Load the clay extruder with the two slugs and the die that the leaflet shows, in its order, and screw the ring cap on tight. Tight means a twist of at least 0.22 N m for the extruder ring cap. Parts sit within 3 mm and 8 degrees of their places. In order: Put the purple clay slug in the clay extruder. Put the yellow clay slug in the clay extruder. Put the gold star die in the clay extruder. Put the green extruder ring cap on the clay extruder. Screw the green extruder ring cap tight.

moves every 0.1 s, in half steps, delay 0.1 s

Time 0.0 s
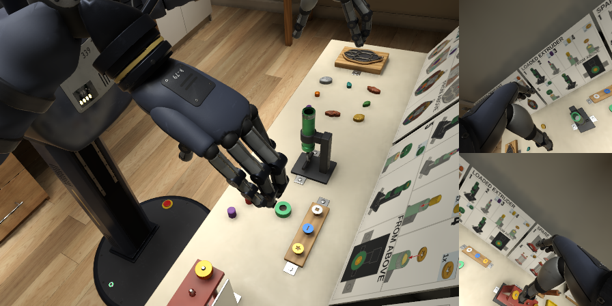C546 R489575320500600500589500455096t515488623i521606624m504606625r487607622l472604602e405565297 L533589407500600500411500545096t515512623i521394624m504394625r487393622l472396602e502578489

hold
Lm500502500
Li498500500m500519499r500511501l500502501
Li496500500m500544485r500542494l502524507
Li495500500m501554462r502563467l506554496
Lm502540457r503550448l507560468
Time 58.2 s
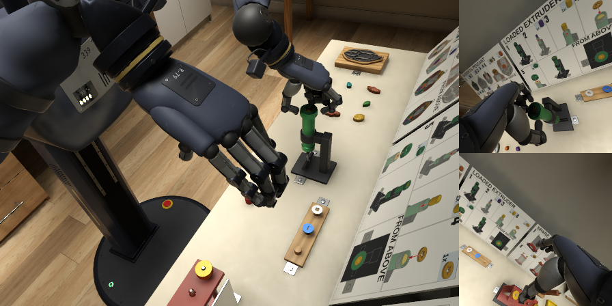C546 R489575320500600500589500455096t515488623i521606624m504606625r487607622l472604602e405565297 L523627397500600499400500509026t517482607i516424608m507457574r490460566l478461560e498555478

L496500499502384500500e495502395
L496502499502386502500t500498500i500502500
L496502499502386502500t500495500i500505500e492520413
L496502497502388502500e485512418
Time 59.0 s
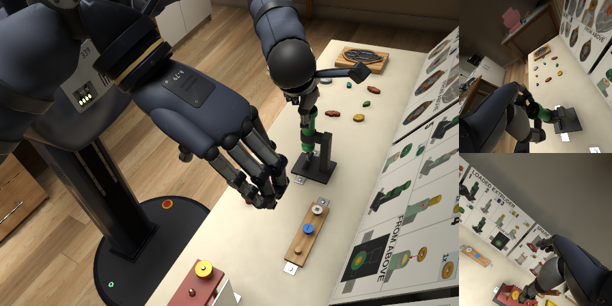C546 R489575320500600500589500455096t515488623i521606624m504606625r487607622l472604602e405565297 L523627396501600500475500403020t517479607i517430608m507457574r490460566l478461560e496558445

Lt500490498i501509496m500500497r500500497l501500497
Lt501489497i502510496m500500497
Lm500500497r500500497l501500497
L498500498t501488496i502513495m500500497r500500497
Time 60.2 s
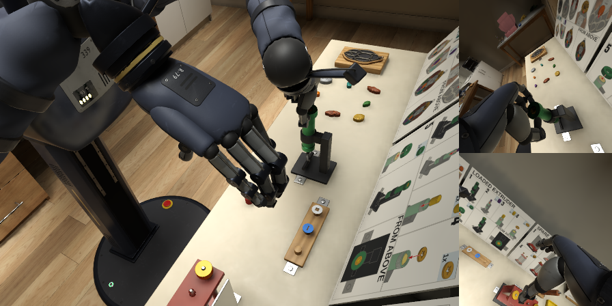C546 R489575320500600500589500455096t515488623i521606624m504606625r487607622l472604602e405565297 L522627397500600500461500408018t517476606i517431608m507456564r490459558l479460552e496557448

L502500500500604500500
L502500498500602500500e505484580
L502500498500594500500m500499499r499499499l500499499
L500500498500568500500
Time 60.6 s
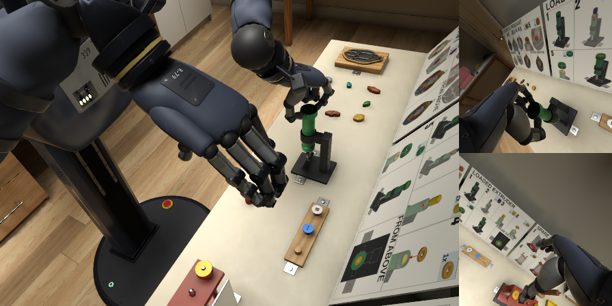C546 R489575320500600500589500455096t515488623i521606624m504606625r487607622l472604602e405565297 L523627397500600500408500460018t517476607i517431608m507455563r490458557l478459551e497552463

L500500498500544500500
L500500498500534500500e498498530
L500500498500534500500
L500500498500534500500
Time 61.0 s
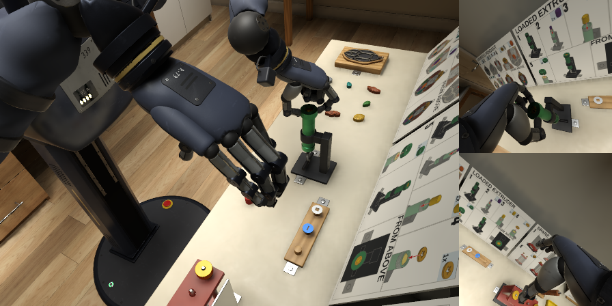C546 R489575320500600500589500455096t515488623i521606624m504606625r487607622l472604602e405565297 L523627397500600500400500499019t517476607i517431608m507455562r490458556l478458550e497552473

L500500498500542500500
L502502498500566502500e499516559
L502500498500580502500
L500500498500562500500
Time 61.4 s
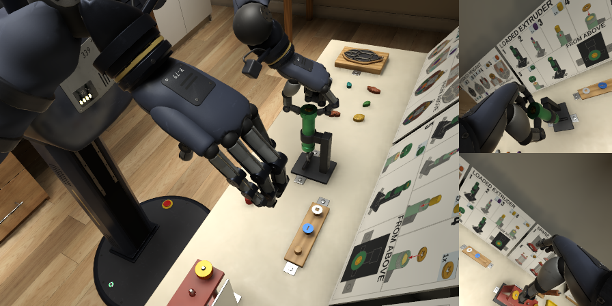C546 R489575320500600500589500455096t515488623i521606624m504606625r487607622l472604602e405565297 L523627397500600500406500534019t516476607i517431608m507455562r490458556l478458550e497554483

L500500498500540498500
L500500498500528500500
L500500498500526500500
L500500498498526500500e498504512
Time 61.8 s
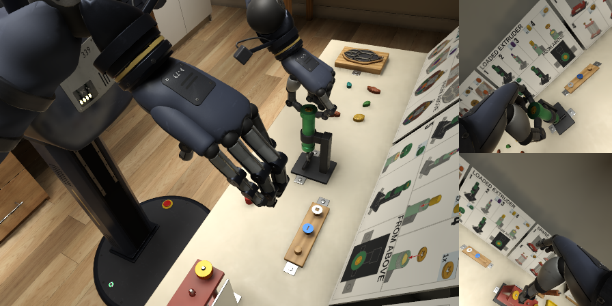C546 R489575320500600500589500455096t515488623i521606624m504606625r487607622l472604602e405565297 L523627397500600500424500565019t517477607i517431608m507455562r490458556l478458550e497557490

L500500498498526500500
L500500498500526500500
L501500496500526500500
L500500498500524500500
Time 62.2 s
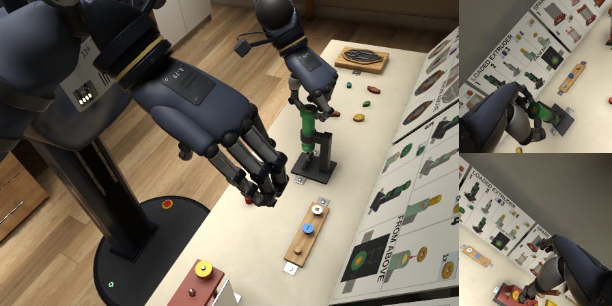C546 R489575320500600500589500455096t515488623i521606624m504606625r487607622l472604602e405565297 L523627396500600500439500579019t517477607i517431608m507455562r490458556l478458550e496558493

L500500498500524500500
L500500498500524500500
L500500498500524500500
L500500498500524502500
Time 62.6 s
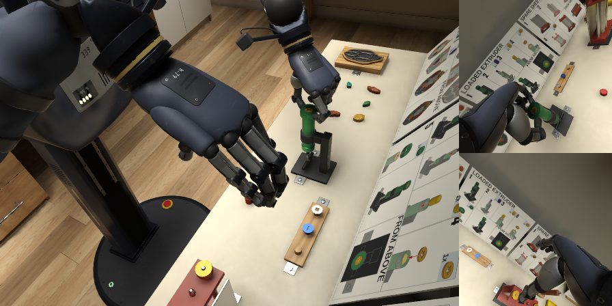C546 R489575320500600500589500455096t515488623i521606624m504606625r487607622l472604602e405565297 L523627396501600500454500589019t517477607i517432608m507455562r490458556l478458550e497561495

L500500498500524500500
L500500498500522500500
L499500496500526500500e508534501
L499500496500548500500e514566499
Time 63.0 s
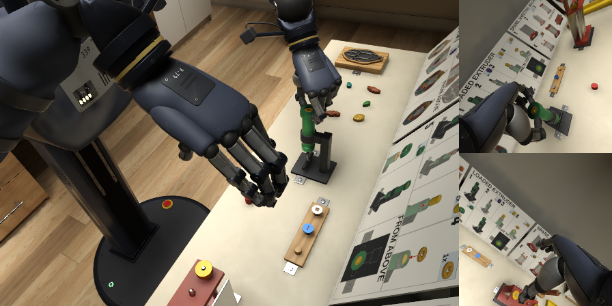C546 R489575320500600500589500455096t515488623i521606624m504606625r487607622l472604602e405565297 L523627396500600500470500595019t517477607i517432608m507455562r490458556l478458550e497564496

L499500496500570500500e519584487
L499500496500570502500e517572477
L498500498500552502500
L498500498500540500500
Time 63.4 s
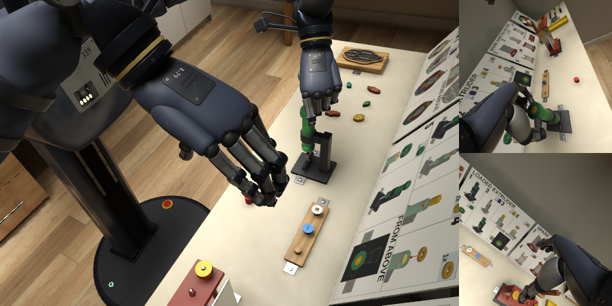C546 R489575321500600500589500455096t515488623i521606624m504606625r487607622l472604602e405565297 L523627396500600500512500599019t518477607i517432608m507455562r490458556l478458550e501579493

L498500498500536500500
L498500498500534500500
L498500498502534502500t498488496r500499500
L498500498502528502500t499494498i501507497
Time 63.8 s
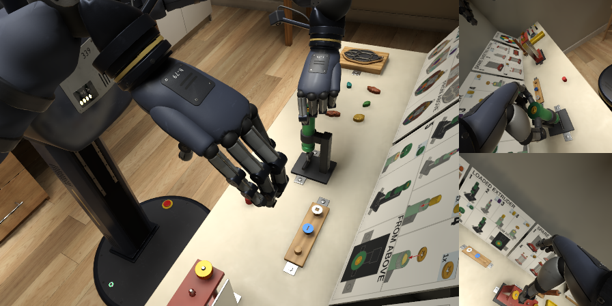C546 R489575320500600500589500455096t515488623i521606624m504606625r487607622l472604602e405565297 L523627396501600499538500592019t518477607i517432608m507455562r490458556l478458550e502582488

L498500498500516500500t501500500i500501500r500501500
L500502498500484500500t500502500i500499500r500501500
L500502500502436500500t499503500i499497500
L500500502502410500500t499504500i500496500e483464560
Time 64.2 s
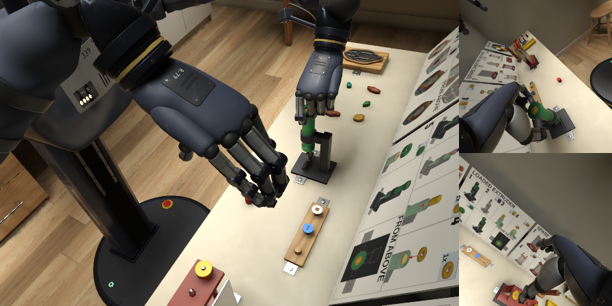C546 R489575320500600500589500455096t515488623i521606624m504606625r487607622l472604602e405565297 L523627395500600499545500589020t519478607i517431608m507455562r490458556l478458550e503583486

L497498504500410500500t498505500i499494500m500501503r500501502l500501501
L497498504498416500500m500502507r500503503l500501503e486456530
L498500502500420500500t499500499m500502507r500501506l501502506
L498500500500420500500m500501507l500501504
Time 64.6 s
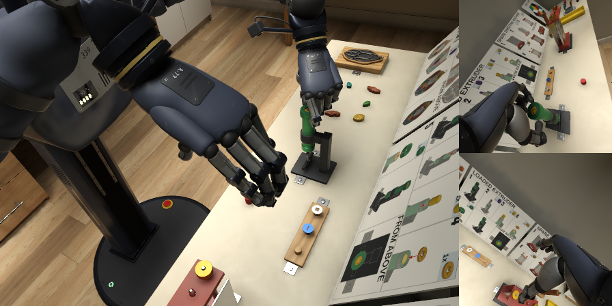C546 R489575320500600500589500455096t515488623i521606624m504606625r487607622l472604602e405565297 L523627396500600500483500599028t516483607i516425608m507456566r490459558l478459552e500575496

L498502500500418500500m500500505r500501503l500500502e502496490
L500500500500410500500t500499500r500500502l500500502e513528476
L500500502500402500500r500500502
L500498502500396500500m499500501r500500502
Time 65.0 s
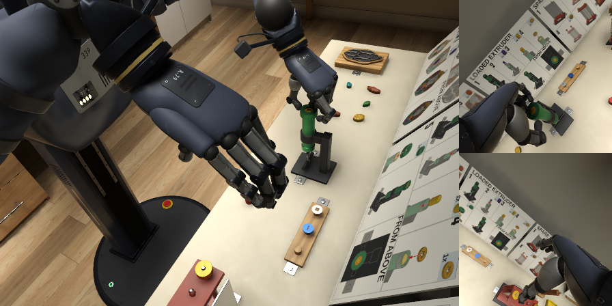C546 R489575320500600500589500455096t515488623i521606624m504606625r487607622l472604602e405565297 L523627396500600500430500571026t516482606i516424608m507457573r490460563l478460556e500574494

L498500500500394500500t501496500i501505500r500500503l501501503
L498500500502392500500t501495500m500500501l501501502e512486403
L498500500504402499500i501505500
L500498500504440499500i500505500
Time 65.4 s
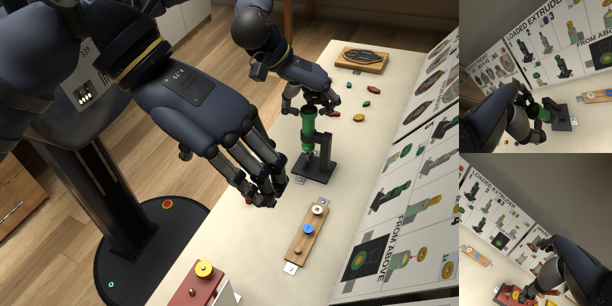C546 R489575320500600500589500455096t515488623i521606624m504606625r487607622l472604602e405565297 L523627396499600499400500502021t517479606i517428608m506457574r490460566l479461559e503573479

L500500502502478500500t499504500i500505500
Lt499501499i500503498r500500499
Lt500494498i501506496m500500497r500500497l500499498
L496500499502510500500t501488497i502511495l501500497
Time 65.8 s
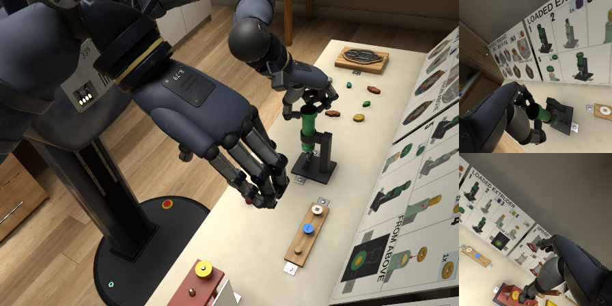C546 R489575320500600500589500455096t515488623i521606624m504606625r487607622l472604602e405565297 L523627396501600500403500475021t516480606i517432608m506457574r490460566l479461559e504573471

L498500500500542500500t502484495i503516492m500500497r500500497l501500497
L500500500500576502500t501490497i502512495m500500497r500500497l501499498e494500572
L500500500500592502500t501488497i503514494m500500497r500500497l500500498
L500500498500594500500t500493498i502509496m500500497r500500497l500500498
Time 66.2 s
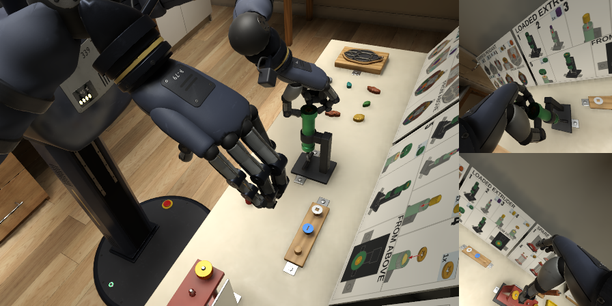C546 R489575320500600500589500455096t515488623i521606624m504606625r487607622l472604602e405565297 L523627397500600500400500504018t517477606i517431607m506457571r490460562l479461556e503573479

L500500498498586500500i502510496m500500497r500500497l500500498e487514569
L500500498498576500500t498494497i501509496m500500497r500499497l500499498
L500500498500570500500t498493497i502510496m500500497l500499498
L500500498500570500500t497490496i502512495m500500497r500499498l500499498
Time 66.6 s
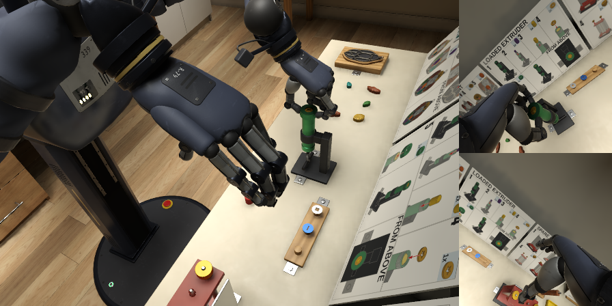C546 R489575320500600500589500455096t515488623i521606624m504606625r487607622l472604602e405565297 L523627396500600500422500562018t519477607i517432607m506457567r490460559l479460553e501575493

L502500500498572500500t497489496i503514494m500499498r500499498
L504500501498572500500t496487495i503515493m500499498l500499499
L504500501500572500500t495485493i503517491m500499499r499499499
L508500501500564500500m500499499r499498499e504514491
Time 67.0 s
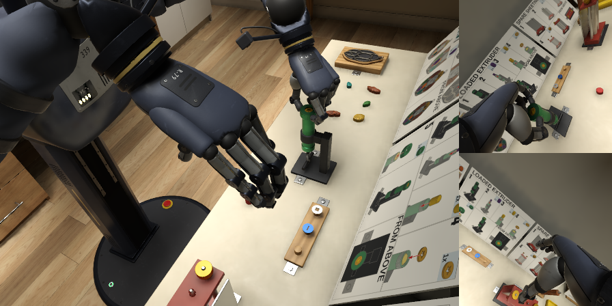C546 R488575320500600500589500455096t515488623i521606624m504606625r487607622l472604602e405565297 L522627396500600500463500593018t522477607i518433608m506456563r490459557l478459551e500579497

L509500504498540500500t493485493i503515492e504510491
L509500504e500502500
hold
hold
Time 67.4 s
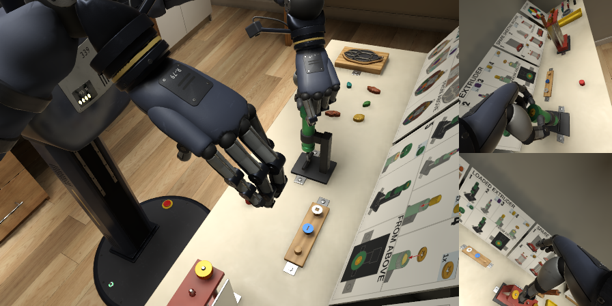C546 R488574320500600500589500455096t515488623i521606624m504606625r487607622l472604602e405565297 L522627395501600499493501600017t525476607i517434607m506455562r490457556l478458551e500581496

L502502500t489486493
hold
hold
hold
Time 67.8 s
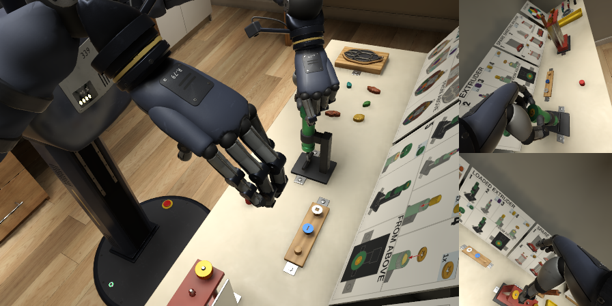C546 R488575320500600500589500455096t515488623i521606624m504606625r487607622l472604602e405565297 L522627395501600499492501600017t524476607i517433608m506455562r490457556l478458551e500580496

L500500500500500500500
hold
Lt489486493i503516491
hold
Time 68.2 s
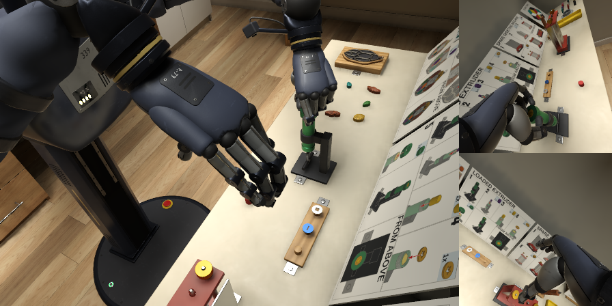C546 R488574320500600500589500455096t515488623i521606624m504606625r487607622l472604602e405565297 L521627395501600499492501600016t520475607i517434607m506455562r490457556l478458551e500580496

L510500500
hold
Lt496489496i503512494
Lt497496498i501505498
Lt500501500i500499500
Lt499502500i499498500
Lt499504500i499496500
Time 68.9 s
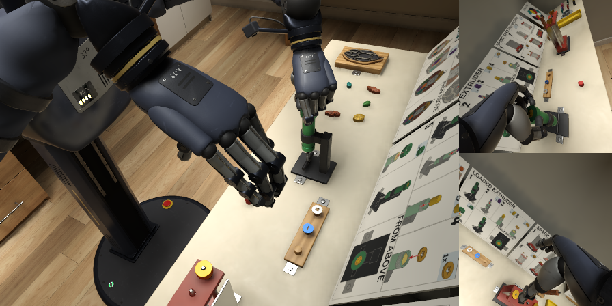C546 R488574320500600500589500455096t515488623i521606624m504606625r487607622l472604602e405565297 L521627395501600499493501600016t521476607i518434607m506455562r490457556l478458551e500580496

Lt497504500i499495500
Lt497506500i499493500m500501505r500501502l500500502
Lt495504499m500501506r500502506l500501504
Lt497501499m500500506r500501504l501503504
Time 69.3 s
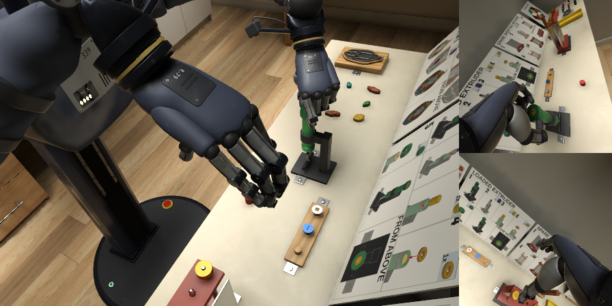C546 R489575320500600500589500455096t515488623i521606624m504606625r487607622l472604602e405565297 L522627395501600499492501600026t519482608i517428607m506456565r490458557l478458552e500581496

Lt499498499m500500506l501502505
Lt500496499i500503500m500501506r500501506l501501505
Lt501495500i501505500
hold
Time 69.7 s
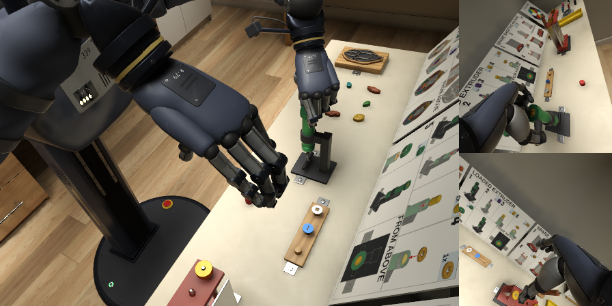C546 R489575320500600500589500455096t515488623i521606624m504606625r487607622l472604602e405565297 L522627395501600499492501600023t516480606i517428607m506457573r490460564l479461559e500581496

Lt500501500i501505500
Li500505501
hold
Lt500499499i500501499
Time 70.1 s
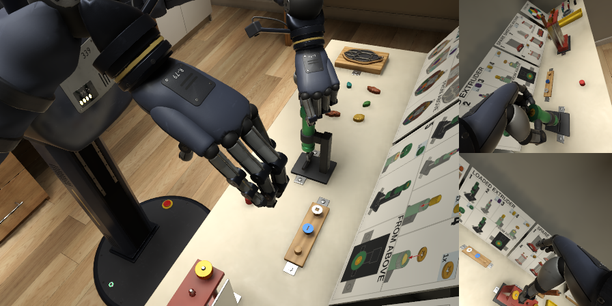C546 R489575320500600500589500455096t515488623i521606624m504606625r487607622l472604602e405565297 L522627395501600499492501600021t517481606i517433608m506457574r490460566l479461560e500581496

Lt500493499i501505497m500500498r500499498l500500498
Lt500491498i501507496m500500497r500500497l501500497
L500500500m500500497
Lt501490497i502512495m500500497r500500497l501499497
Lt501490496i503513494m500500497r500500497
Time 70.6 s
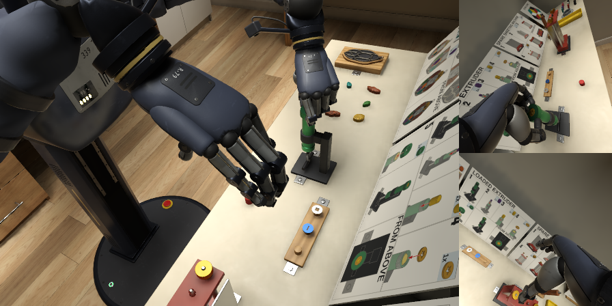C546 R489575321500600500589500455096t515488623i521606624m504606625r487607622l472604602e405565297 L522627396501600499492501600018t517478607i517433608m506457571r490460564l479461557e500581496

Lt501488496i503515493m500500497r500500497l500500498
L500502498500502500500t501485494i503517491m500500497r500500497l500500498
L504502499502520500500t501483493i503519490m500500497l500500498
L508502500502540502500t500482493m500500497r500499497l500499498
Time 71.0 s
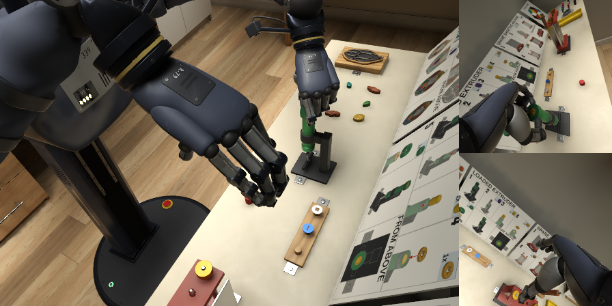C546 R489575321500600500589500455096t515488623i521606624m504606625r487607622l472604602e405565297 L522627396501600499493501600018t517478607i518433608m506457568r490460560l479460554e500581496

L508502500500550502500m500500497l500499498
L504502501500552500500m500499498r500499498
L504502501500534500500
L506502499500514500500
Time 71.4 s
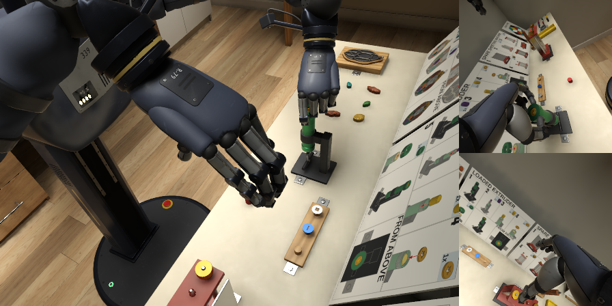C546 R488575320500600500589500455096t515488623i521606624m504606625r487607622l472604602e405565297 L522627396500600500525500597017t524477607i520434608m506456564r490459557l478459552e502584491

Lt492483492i501518490m500499499r500499499l500499499
hold
L502502498500500500500
L504502499
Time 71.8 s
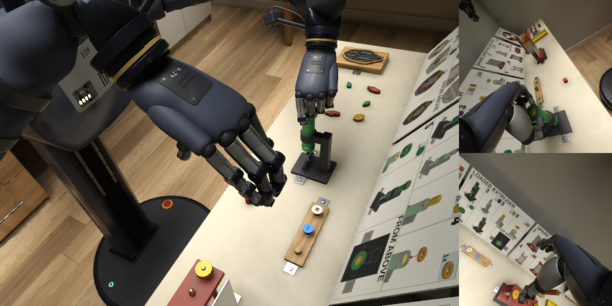C546 R488574321500600500589500455096t515488623i521606624m504606625r487607622l472604602e405565297 L522627396500600500531500595017t523477607i517434608m506455563r490458556l478458551e502584489

hold
hold
L500500498
hold
Lt492483492i504519489r499499500
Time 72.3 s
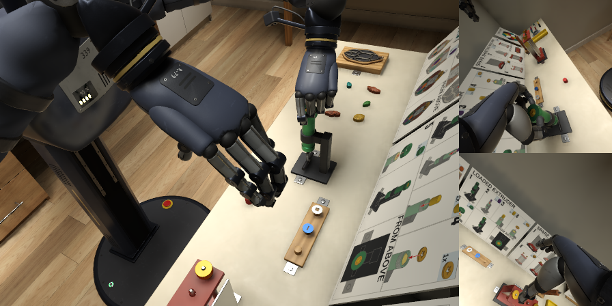C546 R488575320500600500589500455096t515488623i521606624m504606625r487607622l472604602e405565297 L522626396500600501530499595017t523477607i517434608m506455563r490458556l478458551e502584490

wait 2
L500500498
hold
Lt492483491
hold
Lt495489495i502512494
Lt499498499i500502499
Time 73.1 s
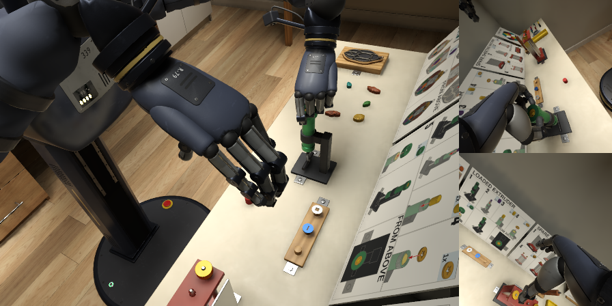C546 R489575321500600500589500455096t515488623i521606624m504606625r487607622l472604602e405565297 L521626396500600501530500595017t521477608i517434609m506455563r489457556l478458551e502584490

Lt500501500i500499500
Lt500503500i500497500
Lt500505501i500496500
Lt498506500i499492499m500501502r500501501l500501501
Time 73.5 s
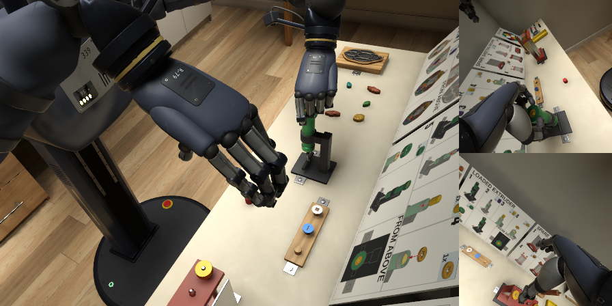C546 R489575320500600500589500455096t515488623i521606624m504606625r487607622l472604602e405565297 L522626396500600500531500595021t522479608i517432609m506455563r489457556l478458551e502584490

Lt496506500m500501505r500501504
Lt495501498m500502507l501502505
Lt497498499m500501507r500501507l501501503
Lt498497499m500500506l501501505
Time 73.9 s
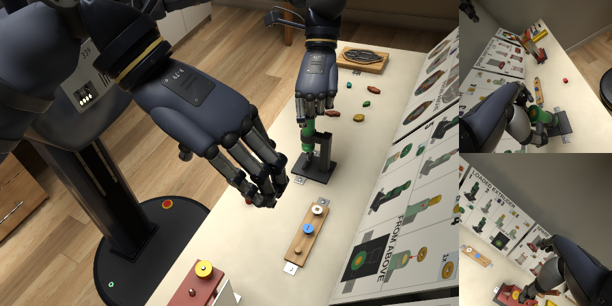C546 R489575320500600500589500455096t515488623i521606624m504606625r487607622l472604602e405565297 L522626395500600500531500595028t518484607i516425608m506457569r490459560l478460554e502584490

Lr500501505l501501504
Lr500500502l501501504
Lm500500501r500500501l500500502
hold
hold
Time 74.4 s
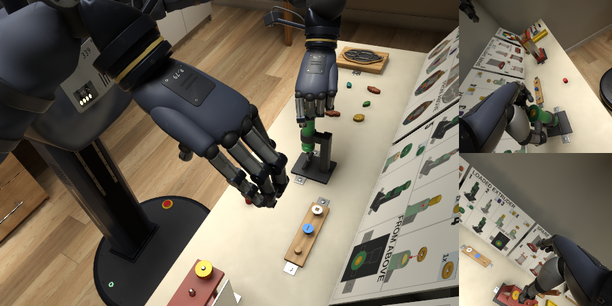C546 R489575320500600500589500455096t515488623i521606624m504606625r487607622l472604602e405565297 L522627396500600500531500595026t516482607i516425608m506457574r490460566l478461559e502584490

hold
hold
L500500502
hold
L500500502
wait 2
L512502500498486500500
L522504500498466500500
L516504501500442500500
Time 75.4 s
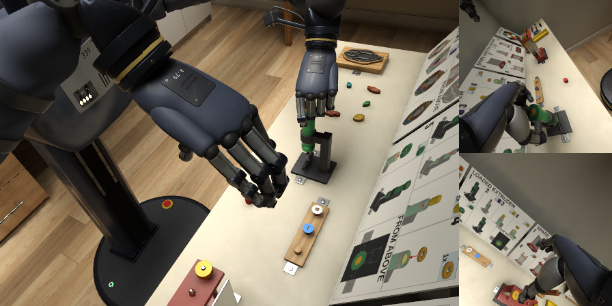C546 R489575320500600500589500455096t515488623i521606624m504606625r487607622l472604602e405565297 L523627396500600500527500596026t516482607i516425608m506457574r490460566l478461559e502584491

L506502501502424500500
L500498502500416498500
L498498502500416498500e493466513
L498498500498436500500
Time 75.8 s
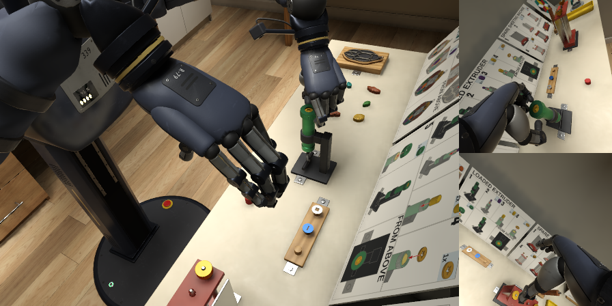C546 R489575320500600500589500455096t515488623i521606624m504606625r487607622l472604602e405565297 L525627396500600501476499597026t516482607i516425608m506457574r490460566l478461559e500581496

L500498500498470500500
hold
Li500501500
L500500500500500500500t501495500i501505500
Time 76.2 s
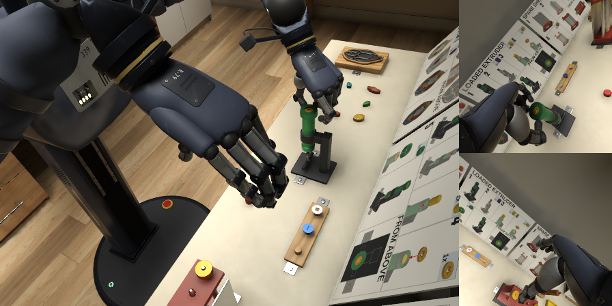C546 R489575320500600500589500455096t515488623i521606624m504606625r487607622l472604602e405565297 L525627396500600500450500587026t516482607i516425608m506457574r490460566l478461559e499578497

hold
Lt500497500i500505500
Lt499502499i500505500
Lt500502499i501505500
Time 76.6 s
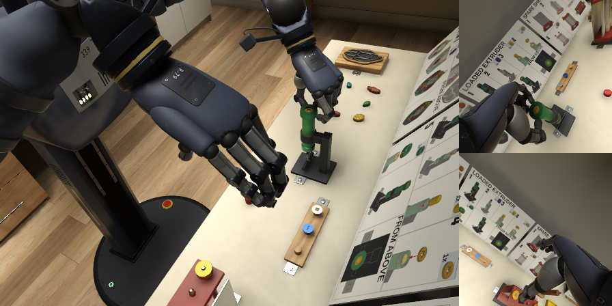C546 R489575320500600500589500455096t515488623i521606624m504606625r487607622l472604602e405565297 L525627397500600500450500587021t516479607i517430608m506457574r490460566l478461559e499578497

Li501505500
Lt500501500i500505500
Li499500500
Lt501494499i501504497m500500499r500500499l501500499
Lt501489498i502509495m500500497r500500497l501500497
